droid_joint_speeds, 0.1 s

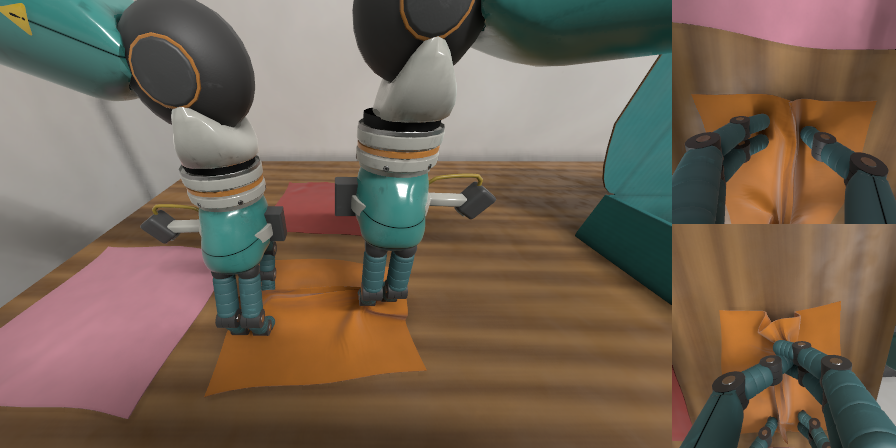R joints 79 38 -77 110 75 -84 -91, 366 -45 847, 0 0 -100, -100 1 0, 0, tips 0 2 142, 12 -2 144, -12 4 147. L joints 87 45 -94 112 -101 68 87, 368 90 818, -1 0 -100, 100 0 -1, 31, tips 0 26 146, 12 -22 147, -12 -23 147. Torso joints 482. Base. Head 0 35. Camera 196 0 1055, 82 0 -57, 0 -100 0

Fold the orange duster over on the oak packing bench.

[0.00, 0.00, 0.00, 0.00, 0.00, 0.00, 0.00, 1.00, 0.000, 0.000, 0.000, 0.000, 0.000, 0.000, 0.000, 0.000, 0.000, -0.01, 0.00, 0.00, 0.00, -0.01, 0.00, 0.00, 0.83, 0.000, -0.023, -0.001, 0.000, 0.022, 0.000, 0.000, 0.021, 0.000, 0.000, 0.000, 0.000, 0.00, 0.00, 0.00]
